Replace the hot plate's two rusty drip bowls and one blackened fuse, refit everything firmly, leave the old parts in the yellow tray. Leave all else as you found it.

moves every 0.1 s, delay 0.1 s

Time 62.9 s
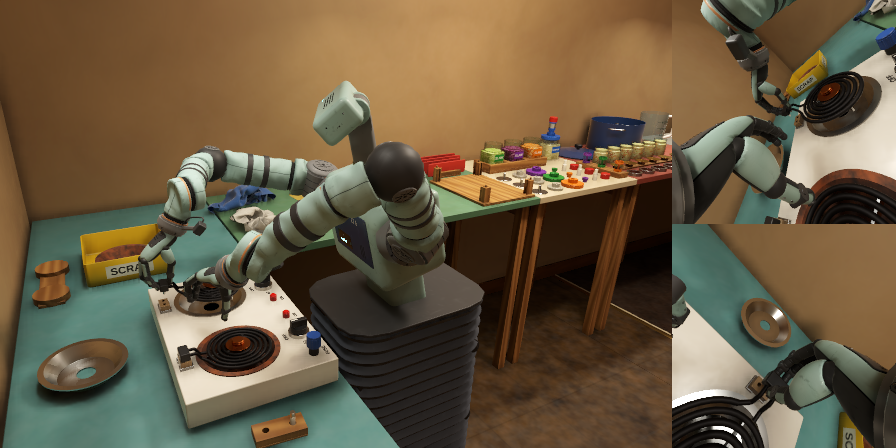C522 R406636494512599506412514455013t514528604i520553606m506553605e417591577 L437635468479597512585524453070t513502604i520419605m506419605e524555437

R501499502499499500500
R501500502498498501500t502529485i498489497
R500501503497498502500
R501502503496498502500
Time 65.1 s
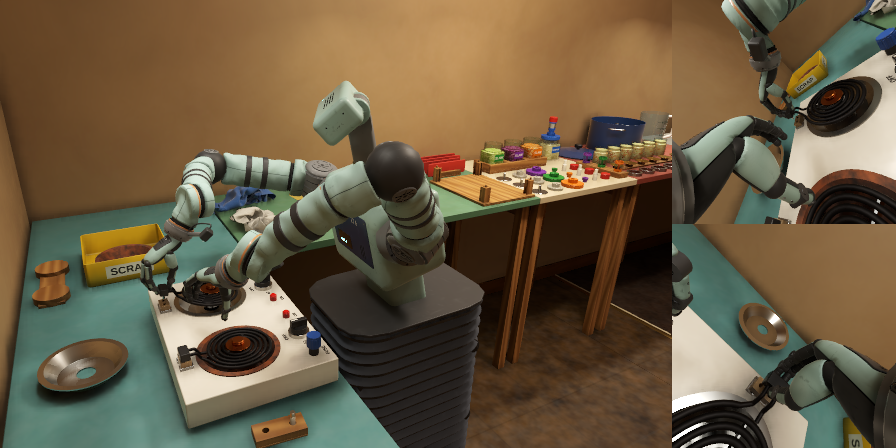C522 R406639494504600497411502454013t513529604i520553606m506554606e416594581 L437635468479597512585524453070t513502604i520419605m506419605e524555437

hold
R501500501
R501498501
L501498501
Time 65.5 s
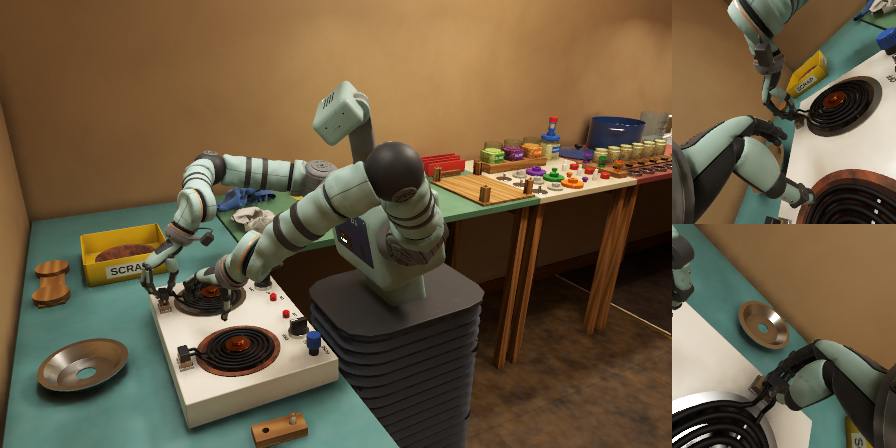C522 R406641494504600497411502455013t513529604i520553606m506554606e416595581 L437635468479597512585524453070t513502604i520419605m506419605e524555437

hold
hold
R501501502
R501504502
R500505502501501500500
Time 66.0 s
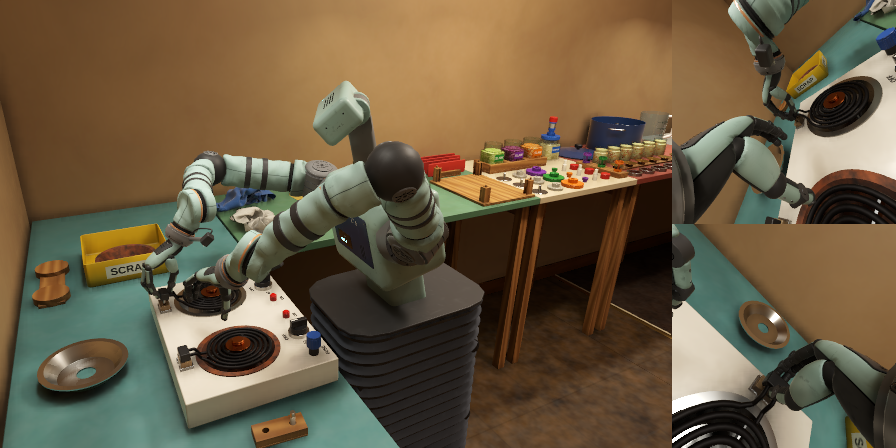C522 R406642494504600497411502455012t513529604i520554606m506554606e416596581 L437635468479597512585524453070t513502604i520419605m506419605e523555437

R501504501
R501503500501500501500t504527486m499489495
R500503501501500502500
R500503501502500502500
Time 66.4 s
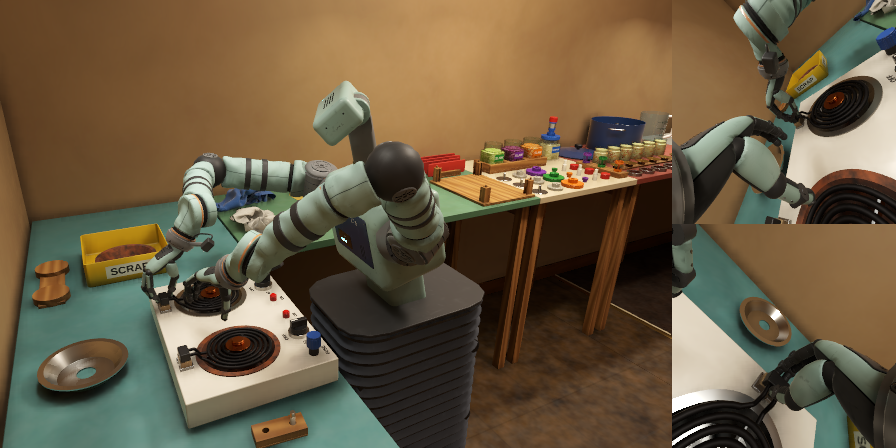C522 R406644494502600499411502455012t513530604i520554606m506555606e416597580 L437634468479597512585524453070t513502604i520419605m506419605e523555437

R499504501
R499504501501500501500
hold
hold
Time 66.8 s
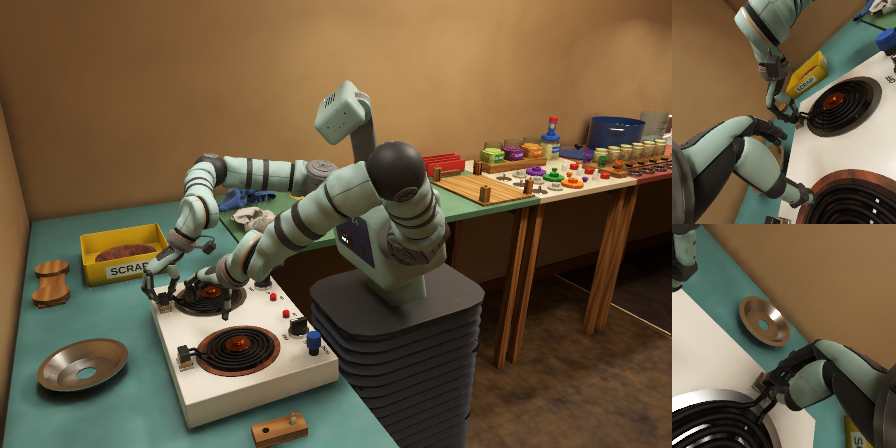C522 R405645494500600500411500455012t513530603i520554606m505554606e416597580 L438634468479597512585524453070t513502604i520419605m506419605e523555437

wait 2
R499505501t506535478i497481492m499483492
R500507501t507537476i497479491m499481491
R500509502t507538475
R500511501
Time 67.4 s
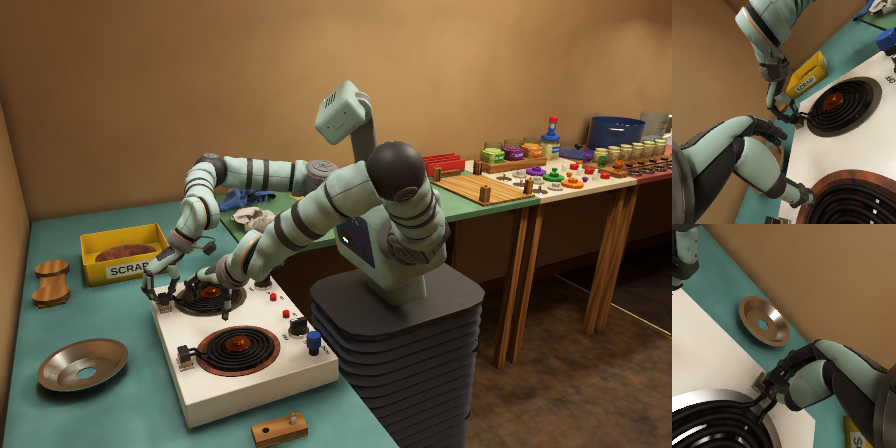C522 R405645495500600499410499456011t515530603i525553606m508554605e416597580 L438634468479597512585524453070t513502604i520419605m506419605e523555437

R500513500t504536478i492479491m496481490
R500514500
R499499499 L499500499
R499498500
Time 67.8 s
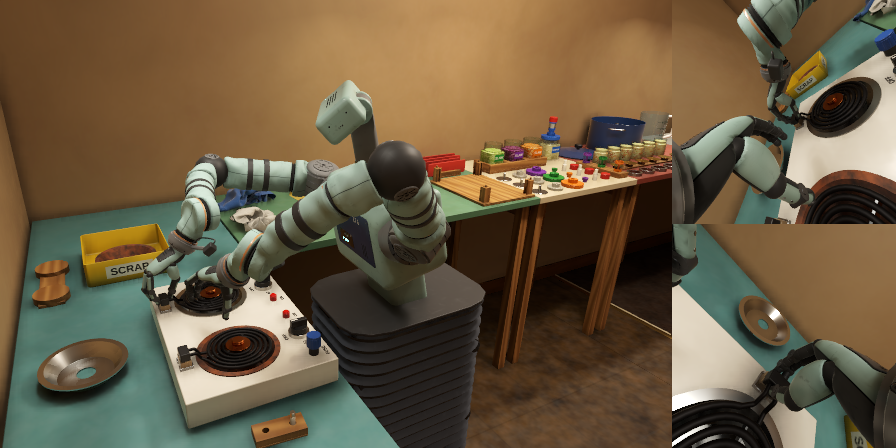C522 R405645494500600500410500455011t513529604i521553606m508553605e416597579 L438635468479597512585524453070t513502604i520419605m506419605e523555436

R500500501
hold
hold
hold
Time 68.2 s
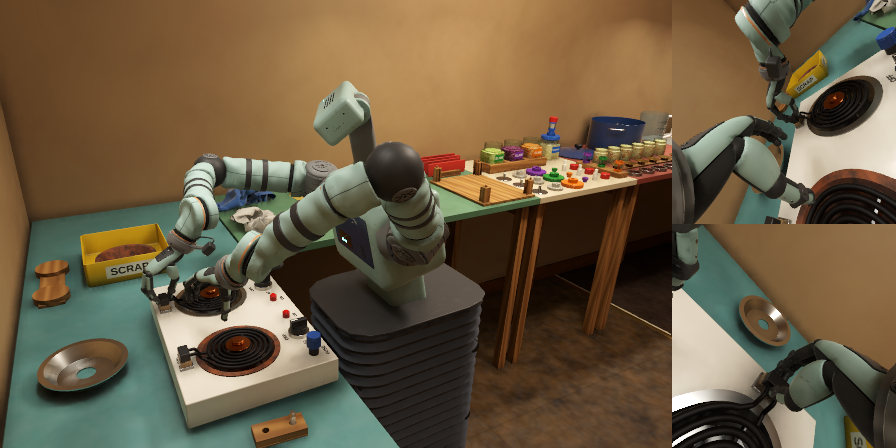C522 R405645494500600500411500455011t513528604i521552605m508553604e416597579 L437635468479597512585524453070t513502604i520419605m506419605e523555437

R501497501
R501495501
hold
hold
hold
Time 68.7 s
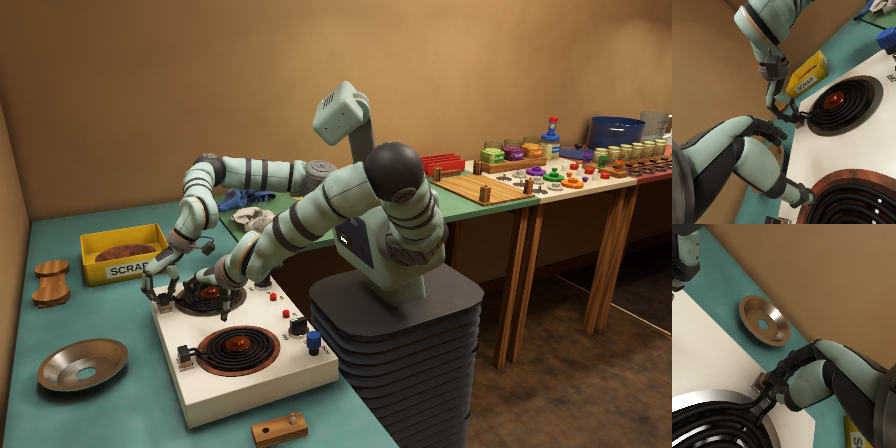C522 R405645494500600500411500455011t513528604i521552606m508553605e416596579 L437635468479597512585524453070t513502604i520419605m506419605e523555437

R502497501
hold
R501497501500500499500
hold
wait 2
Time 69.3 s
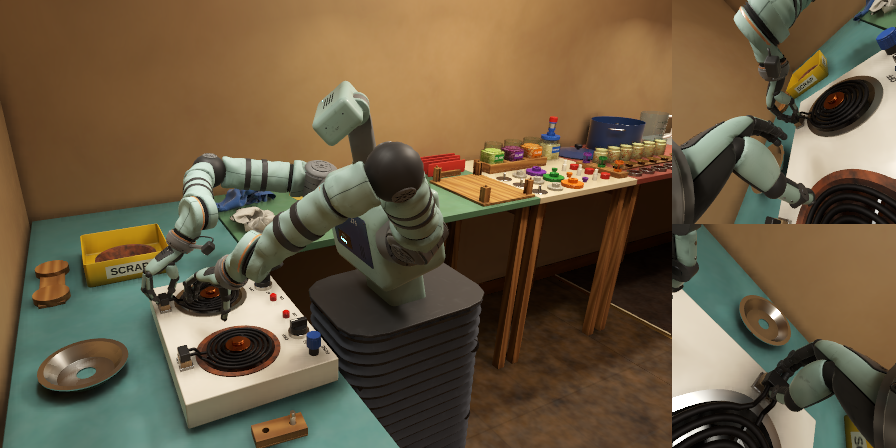C522 R405645494501600500410501456011t513529604i521552606m508553605e416596579 L437635468479597512585524453070t513502604i520419605m506419605e524555437

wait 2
R502498501500500501500t503529486i497486494m497487494
R501497501t501509498i499496499m499496499
Rt500499500i500501500m501500500
R501497502500499500500t500499500i500501500m501501500
Rt500499499i500502499m500502499
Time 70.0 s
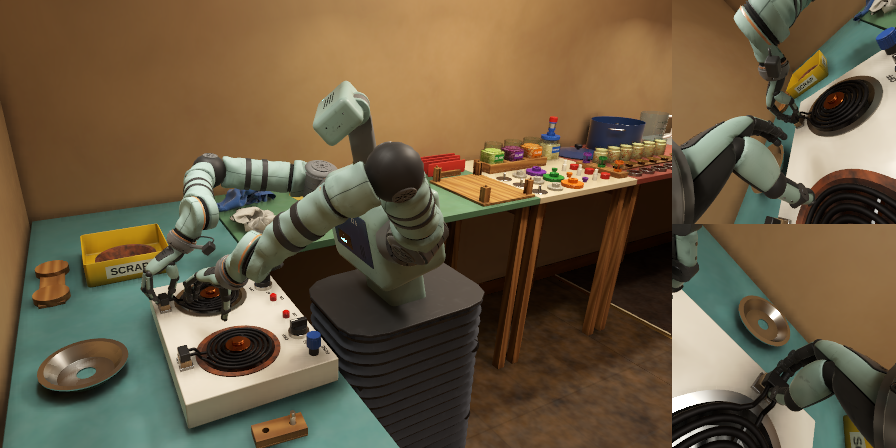C522 R405645494500600500411500455015t513526604i521554606m508554606e416596580 L437635468479597512585524453070t513502604i520419605m506419605e523555437

Rt500498499m500502499
R500499501t500493500i499505500m500506500
Rt500487500i499510500m499510500
R501499501t499488500i499508500m498507500
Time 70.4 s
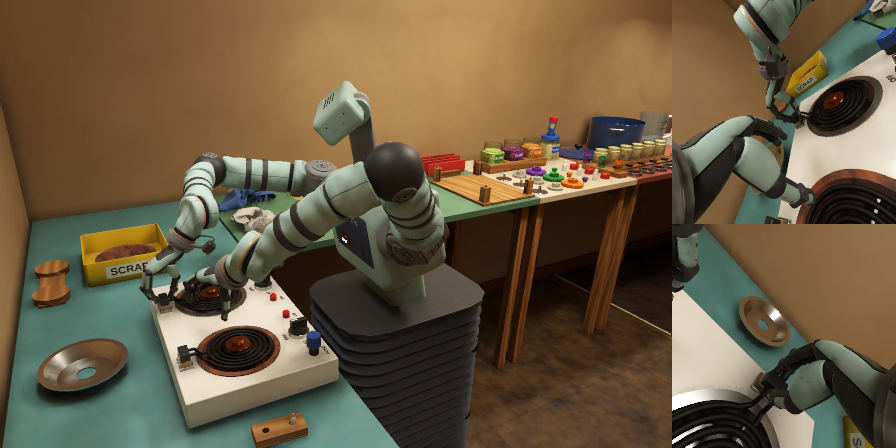C522 R405645494500600500411500455024t513522604i521558605m508559605e416596580 L437635468479597512585524453070t513502604i520419605m506419605e523555437

Rt499494500i499504500m498503500
Rt500499501
Rm499499500
hold
hold
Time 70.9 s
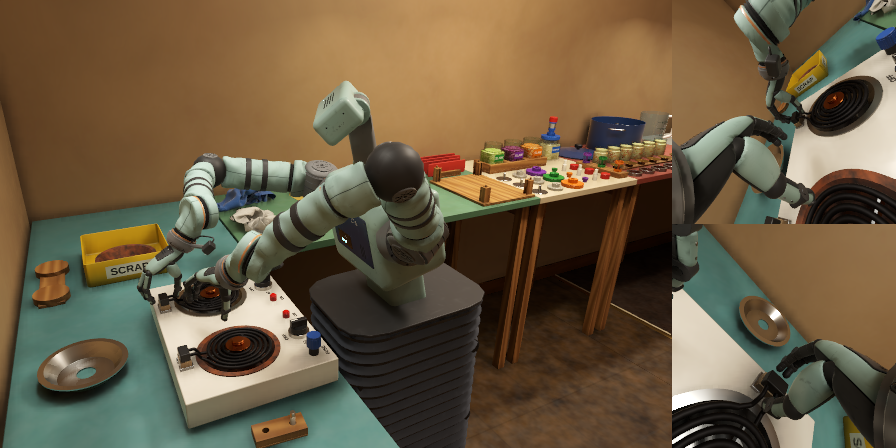C522 R405645494500600500411500455037t513514605i520564605m506564605e416596580 L437635468479597512585524453070t513502604i520419605m506419605e523555437

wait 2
L501497501t500496500i500504500m500504500
L501491501t500490500i500510500m500509500e500499501
R501496501 L501486501t500487500i500513500m500512500e503498501
R501490501 L501485501t500487500i500512500m500512500e504497501
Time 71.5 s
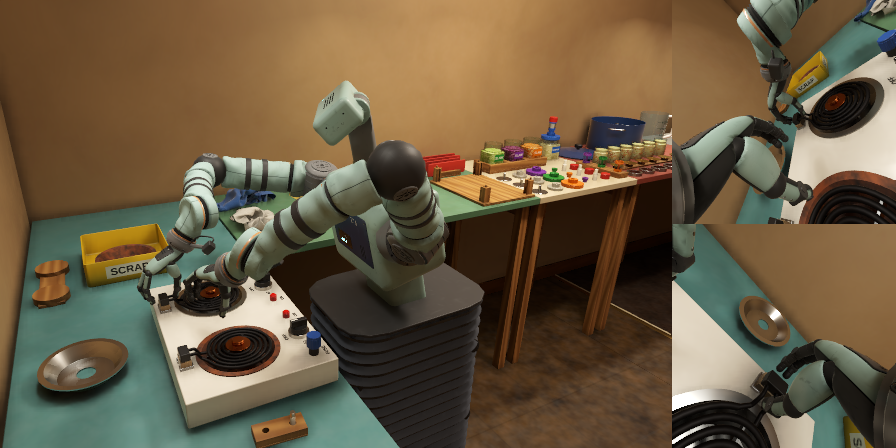C522 R405644494500600500411500455037t513515605i520564605m506564605e416596580 L437632468479597512585524453053t513494604i520429605m506427605e525554437

R500483503500499500500 L501486501t500499500i500501500m500502500e503498501
R499475509500495500500 L501491501t500492500i500504500m500504500
R497472515500490500500t500497500i500503500m500503500 Lt500499500
R494482521500486500500t500491500i500509500m500509500 Lt500496500i500505500m500505500
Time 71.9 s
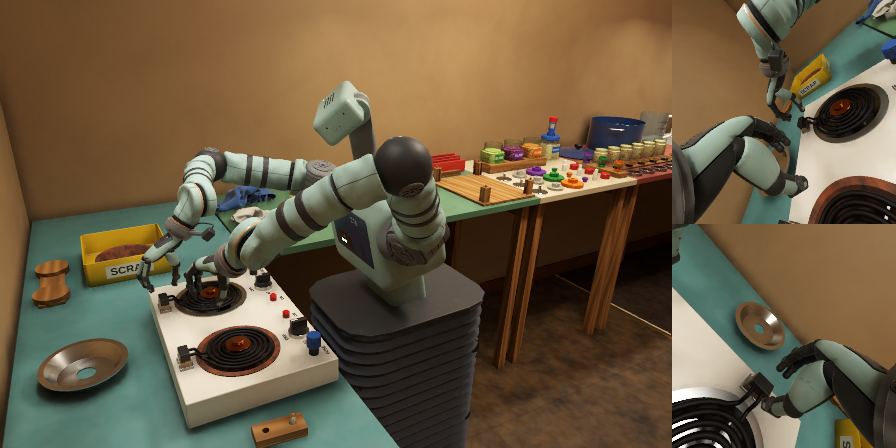C522 R404635498500600500415500448038t513514605i520565605m506564605e416592585 L437628468479597512585524453039t513486605i520435605m506434605e527553437

R493494526500484500500t500486500i500514500m500514500 Lt500497500i500502500m500502500
R493498527500483500500t500483500i500516500m500517500 Lt501486498i499506499m500506499
R493498526500483500500t500486499i500513500m500514500 Lt500499500i500501500m500502500
R493498525500483500500t500492499 Lt500494499i500504500m500504500
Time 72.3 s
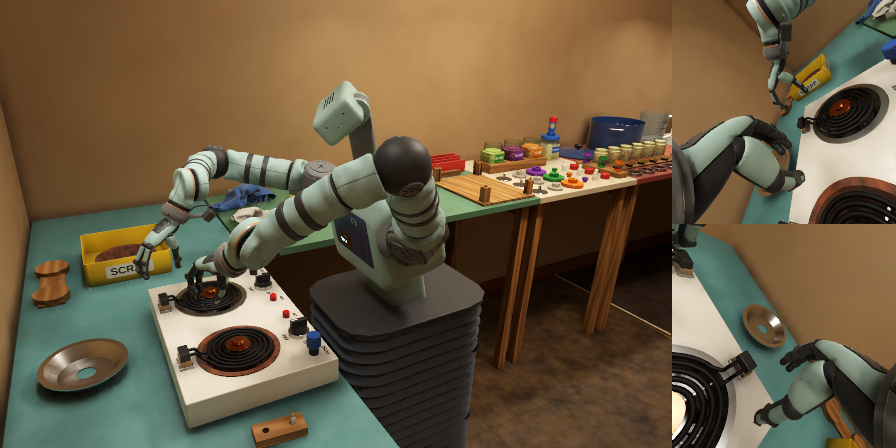C522 R401634507500600500428500430070t513498605i520581606m506580605e415595597 L437628468479597512585524453028t513479604i519439605m506438605e526553437

R494499525500482500500 Lt499505501i501498501m500499501
R494499525500482500500
R493499525500482500500 Li500498500
R493499525500483500500 Lt500502500m500499500
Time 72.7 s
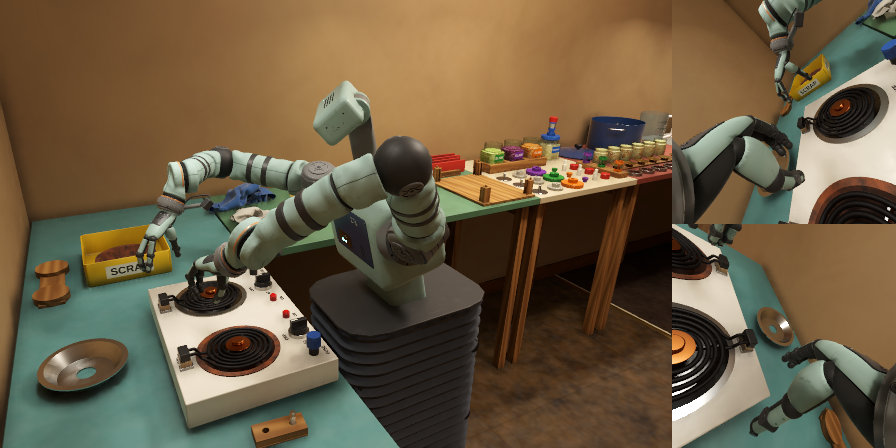C522 R397634520500600500453500412080t513493604i520586605m506586605e417600614 L437628468479597512585524453032t512483605i520438606m506438606e526553437

R493498525500483500500
R493498525500482500500
R494499524500482500500
R494499523500484500500
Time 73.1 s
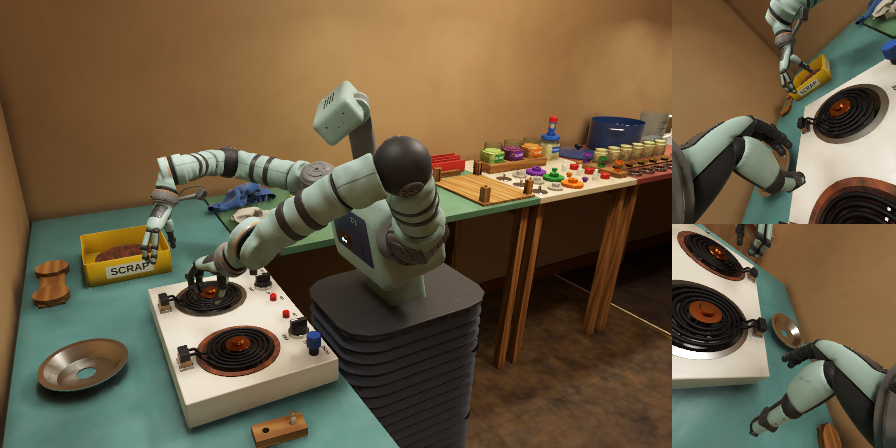C522 R394634531500600499478499402080t513493604i520586605m506586605e420602623 L437628468479597512585524453033t512483605i520438605m506438605e526553437

R495499522501486500500
R496499516501489500500
R498498510500493500500
hold
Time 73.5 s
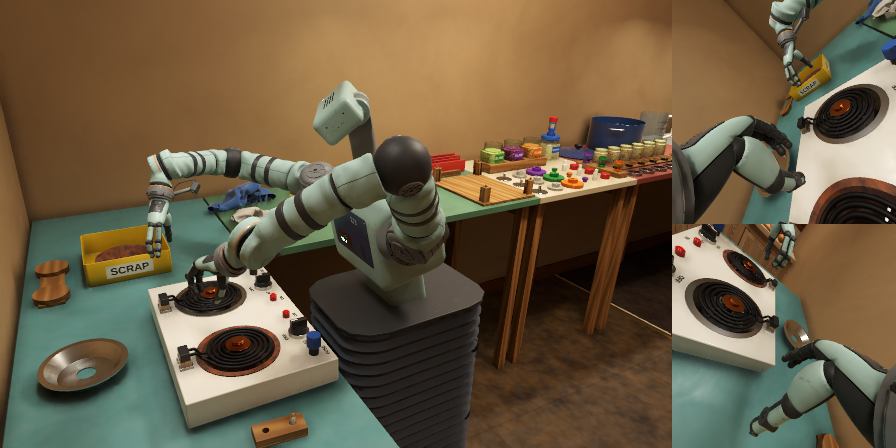C522 R392634538500600499495499400080t513493604i520586606m506586605e422603626 L437628468479597512585524453033t512483605i520438605m506438605e526553437

hold
R501498500
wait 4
R501499499
hold
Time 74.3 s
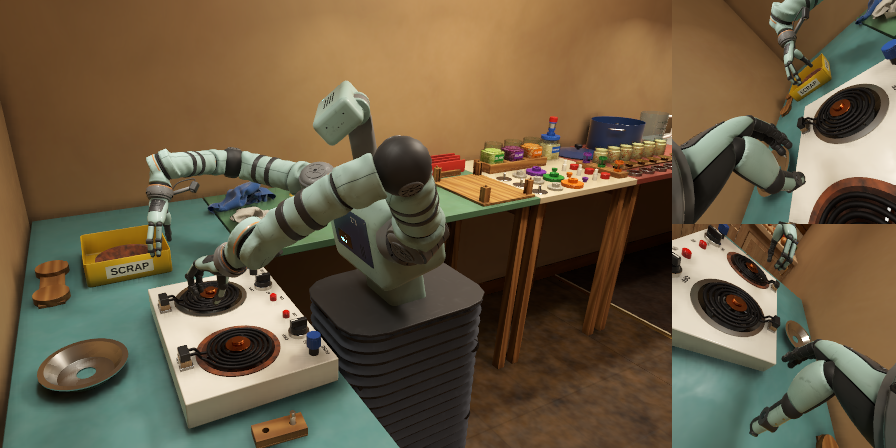C522 R392634538500600499495499400080t513493604i520586606m506586605e422603627 L437628468479597512585524453033t512483605i520438605m506438605e526553437

hold
hold
B500502505
B499507518
B498513535
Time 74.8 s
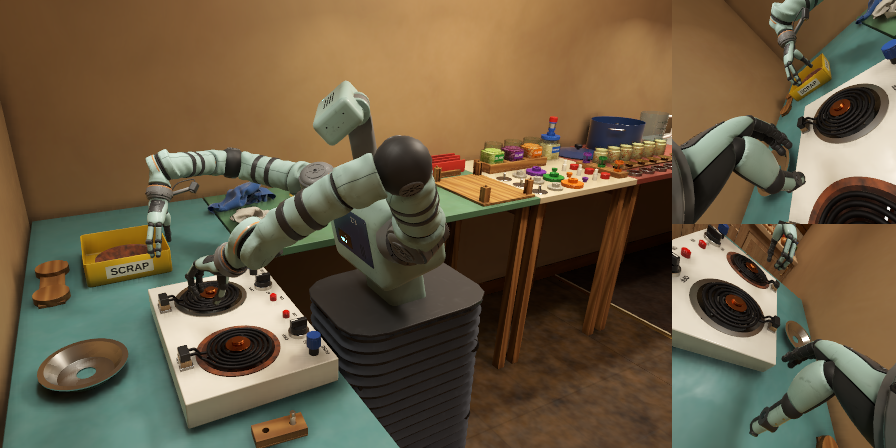C522 R392634536500600499496499400080t513493604i520586606m506586605e421603622 L438628467479597511585524454033t512483605i520438605m506438605e530553436

R504498496501499501500 B498519549
B497523559
B497524563
B497524563
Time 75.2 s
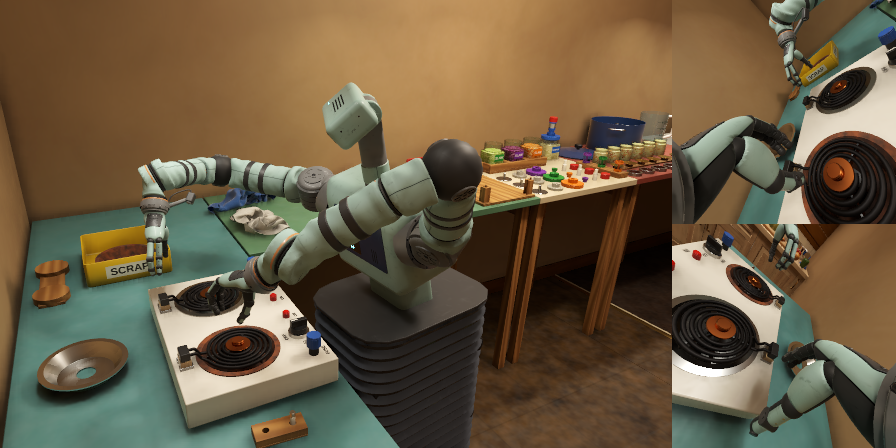C522 R400634510500600500511500401080t513493604i520586606m506586605e417603601 L455629447477597509591524465033t512483605i520438605m506438605e548553430

B497521557
R500498503 B497517546
B498511530
B499505513
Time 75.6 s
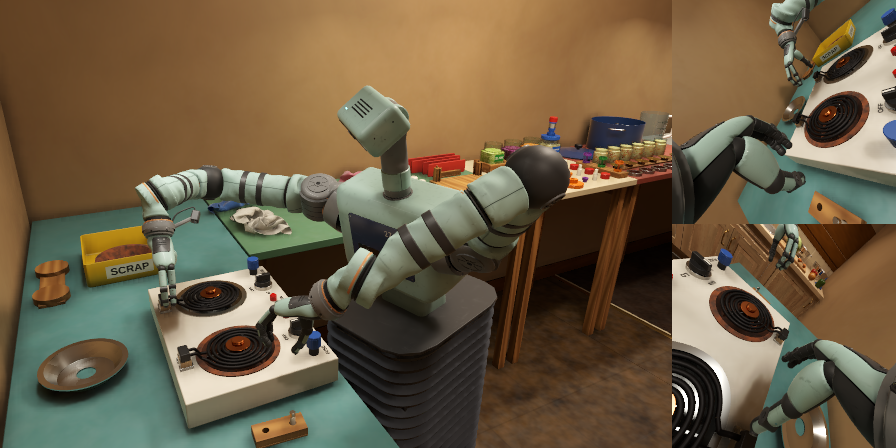C522 R417634477499600500529500404080t513493604i520586606m506586605e416603570 L483628426476597505595525483033t512483605i520438605m506438605e578553426

hold
hold
hold
hold
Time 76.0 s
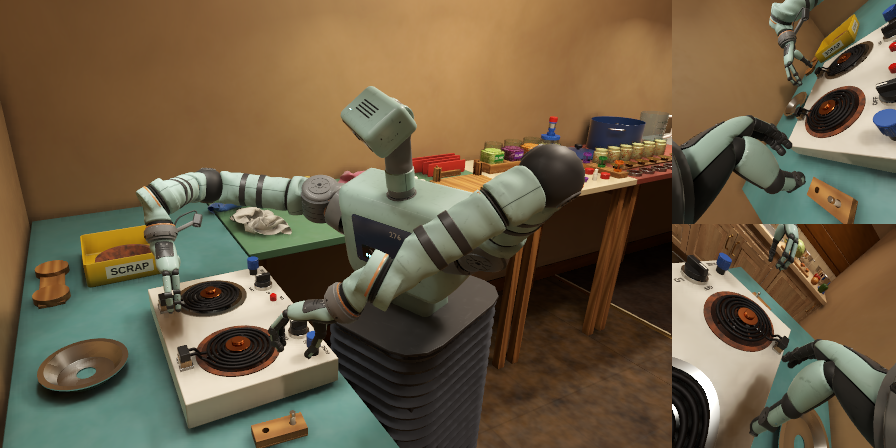C522 R417634476500600500530500405080t513493604i520586606m506586605e416603569 L483628425476597504596524484033t512483605i520438605m506438605e578553426

hold
L501498500
L491495498498498502500
L473488493495495506500
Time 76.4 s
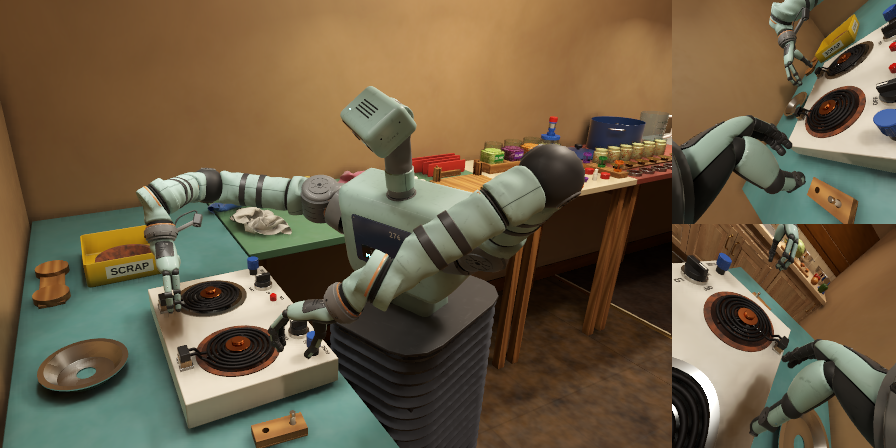C522 R418634476499600500530500405080t513493604i520586606m506586605e416603569 L483628425476597504596525484033t512483605i520438605m506438605e577553426

L456481489492491510500
L442477489491487512500
L432475492492484513500e453511499
L430477499494480512500e449519498
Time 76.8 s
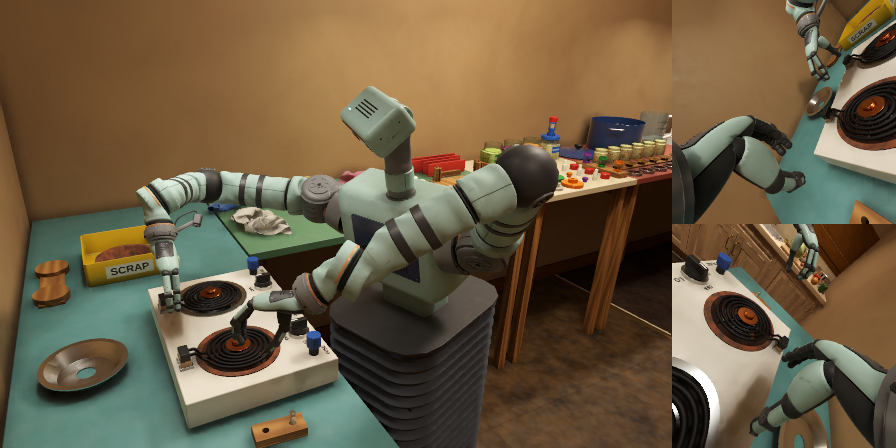C522 R417634476499600500530500404080t513493604i520586606m506586605e416603569 L461620420463592488593537495033t512484605i520438605m506438605e561555427

L436486506497478507500e446526499
L447498516503478501500e447533500
L460512525508479494500e448538503
L474523533512482487500e452540506
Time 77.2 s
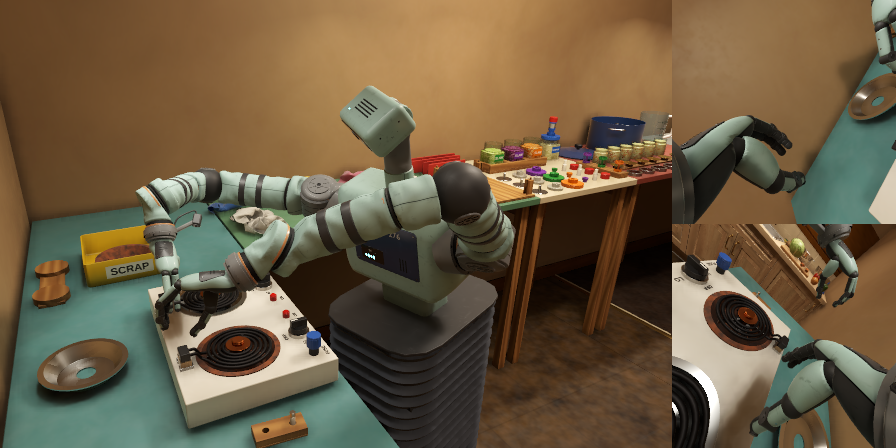C522 R417634476500600500530500404080t513493604i520586606m506586605e416604569 L434617423464590476588541524033t512484605i520438605m506438605e538566428

L487528539515487483500e459538508
L497527540516493482500e468533509
L503522535513497484500e476526509
L505515524509499489500e484519506
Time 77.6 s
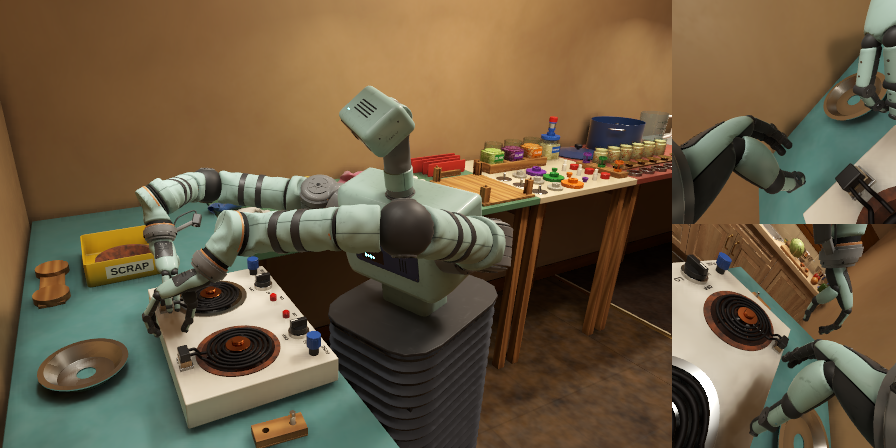C522 R417634476500600500530500404080t513493604i520586606m506586605e416603569 L429628438489599491589514544033t512484605i520438605m506438605e527577431

L503505512505500495500e492511503
L502500504
hold
hold
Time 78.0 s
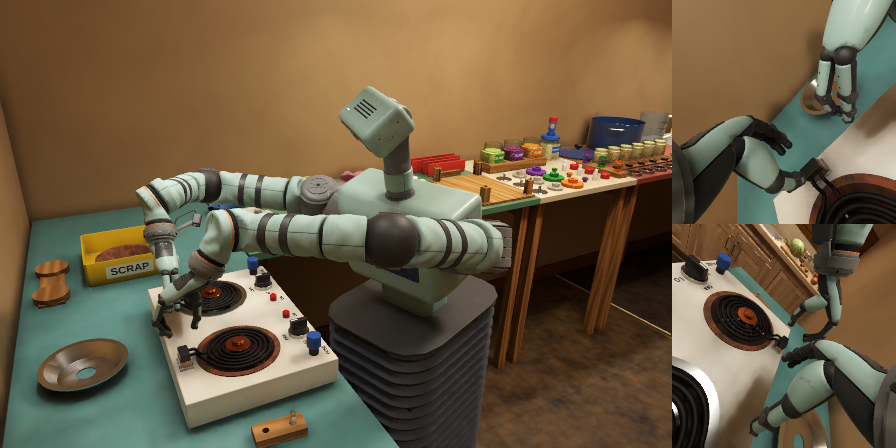C522 R417634476500600500530500405080t513493604i520586606m506586605e416603569 L430632445500600500589500546033t512484605i520438605m506438605e523582433

hold
hold
hold
L503498499
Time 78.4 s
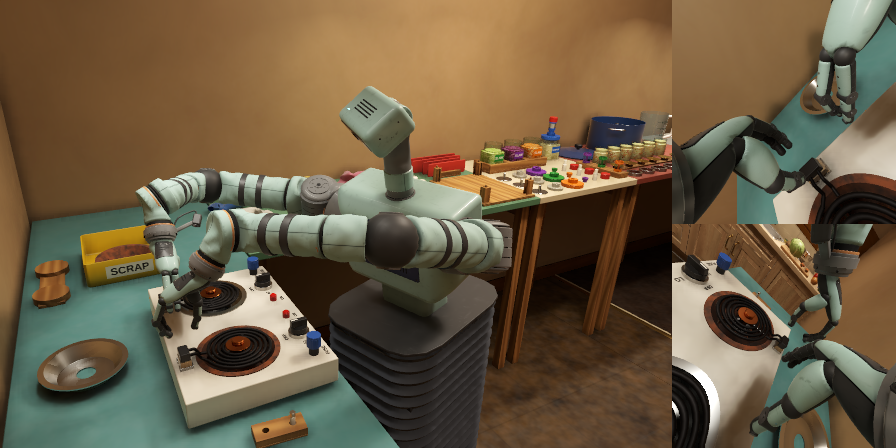C522 R417634476500600500530500405080t513493604i520586606m506586605e416603569 L430632445500600500589500546033t512484605i520438605m506438605e523582433

hold
hold
hold
Re500497498
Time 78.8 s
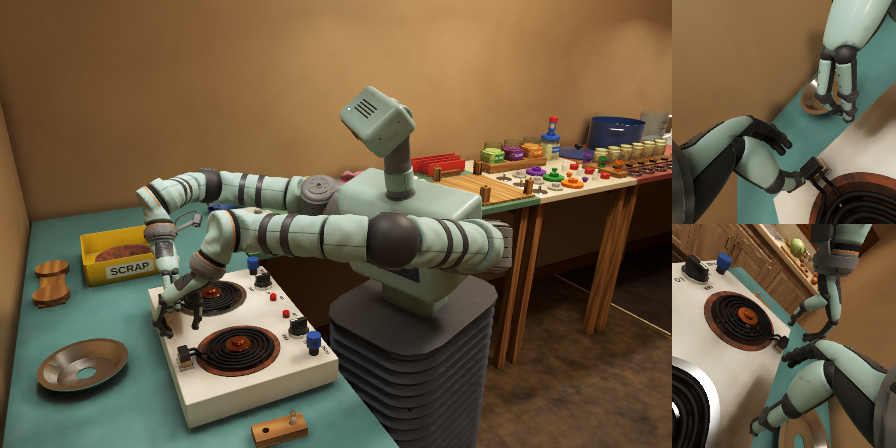C522 R417634476500600500530500405080t513493604i520586606m506586605e416603569 L431632445500600500589500546033t512484605i520438605m506438605e523582432

Re501488499
Re502482500
Re503479501
Re503481500
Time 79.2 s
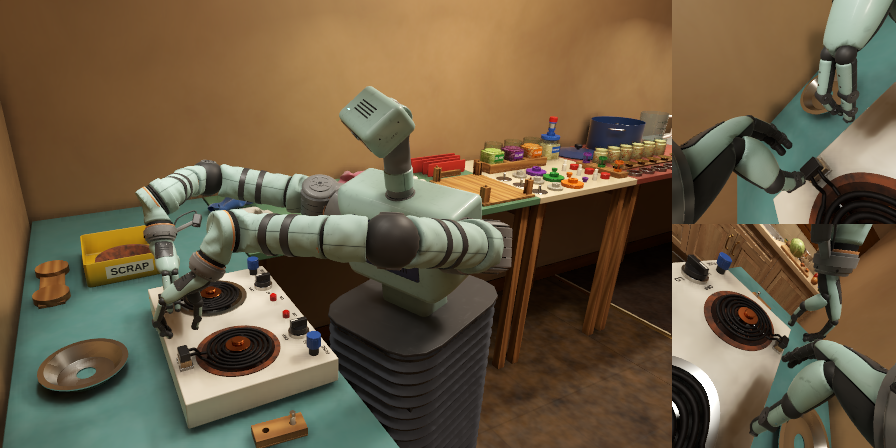C522 R417634476500600500530500405080t513493604i520586606m506586605e417596570 L431632445500600500589500546033t512484605i520438605m506438605e523582432

Re503483498 Le498502501
hold
hold
hold
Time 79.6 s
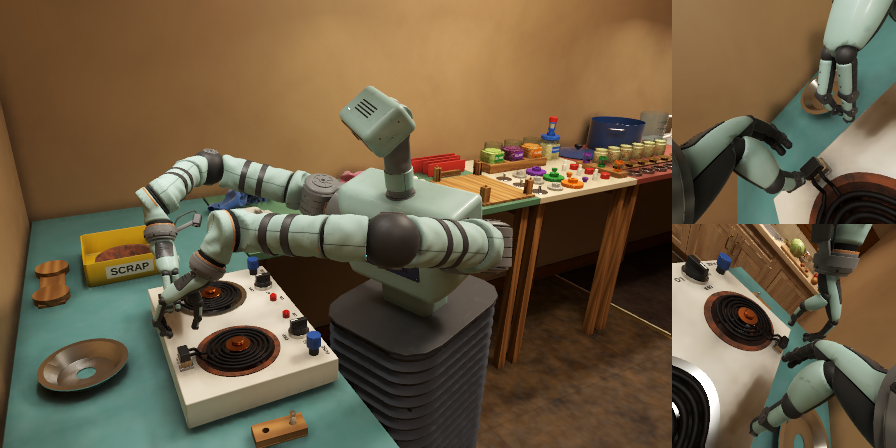C522 R417634476500600500530500405080t513493604i520586606m506586605e418591570 L431632445500600500589500546033t512484605i520438605m506438605e523582432

hold
R502504500 L502504500
R502511499 L502511500501500500500
R502519498 L502519500
R502524498 L502523500t500497500i500503500m500503500
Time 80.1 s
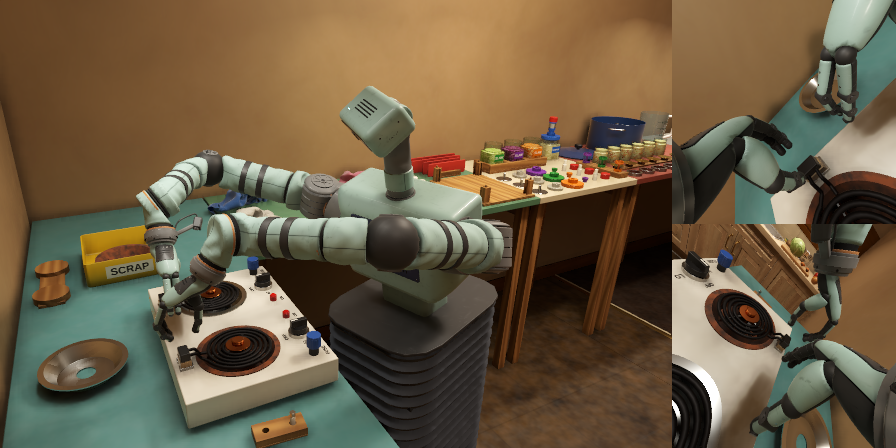C522 R417638476500600500530500404080t513493604i520586606m506586605e418593570 L431636445500600500589500546033t512484605i520438605m506438605e523585431

R502523499e498507495 L502521500t500494500i500505500m500505500
R502517499 L502514501i500505500m500506500
R502511500500501500500 L502506501t500495500i500505500m500506500
R502508501 Lt500496500i500505500m500506500
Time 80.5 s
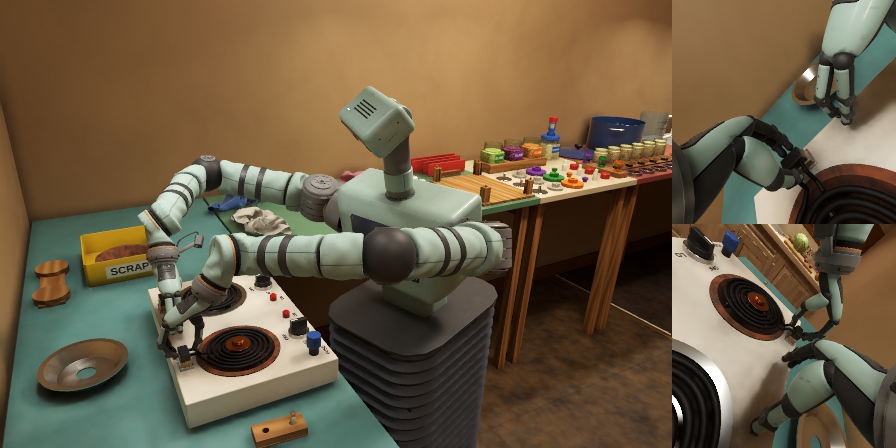C522 R418647475500600500530500405080t513493604i520586606m506586605e417595569 L431644445500600501589500546024t513479605i520442605m506442606e522588431

R502507500500500500500 Lt500496500i500505500m500501500
R501506500 Lt500495500i500500499
R501504500 Lt500495500
Lt500494499
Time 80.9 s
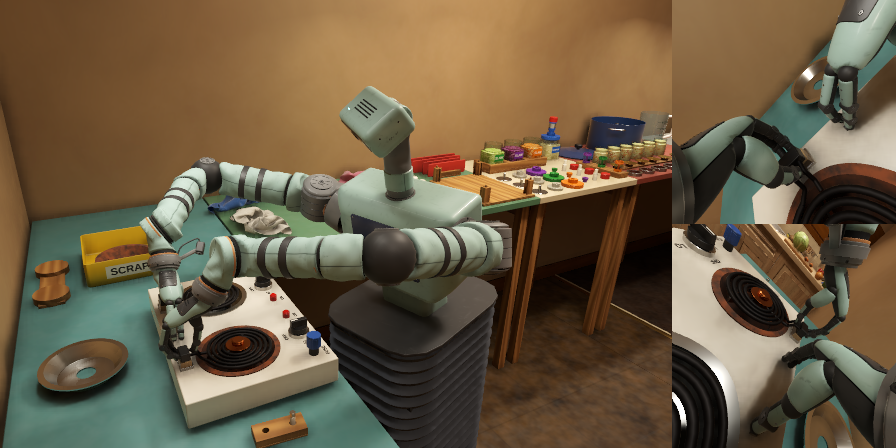C522 R418650475500600499529499404080t513493604i520586605m506586605e417597569 L431645445500600500589500546019t513475605i520444605m506444606e522588431

Lt500494499
Lt500494499i500499500
Rm499501501 Lt500495500
Lt501491497i499504499m499507497
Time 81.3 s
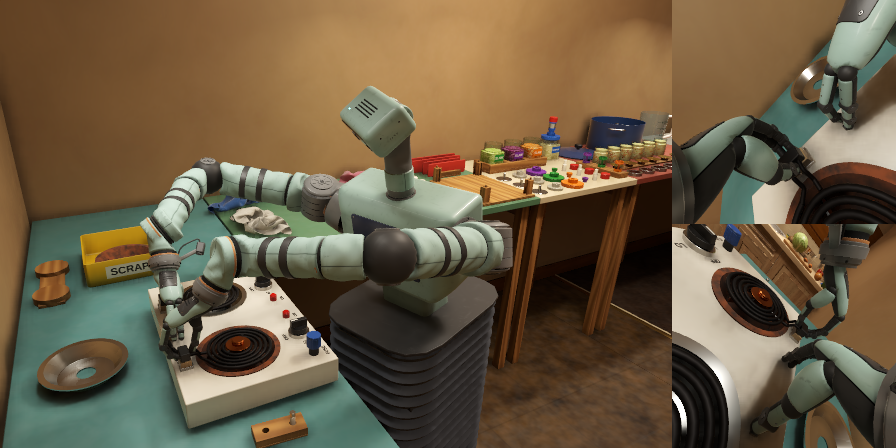C522 R418650475500600498529499404080t513493604i520586605m506585605e417597569 L431645445500600500589500546016t513471605i520442605m506443606e522588431

Lt504473487i498514496m499516493
Lt507460472i497522491m499524487
Lt508458468i497523490m499525486
Rt500501500m499501502 Lt508458468i497523490m499526486
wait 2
L501494500
